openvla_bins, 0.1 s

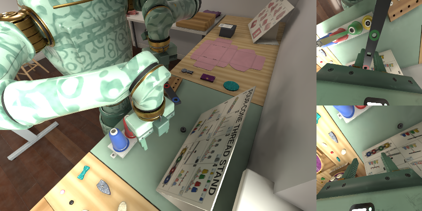R -10 90 405, 6 66 75, 75 -53 40, 68. L 11 -111 552, 6 66 75, 93 -31 20, 26. Base. Camera 604, -6 -66 -75

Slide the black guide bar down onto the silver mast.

128 128 128 128 128 128 157 121 127 123 129 138 139 35 128 128 128
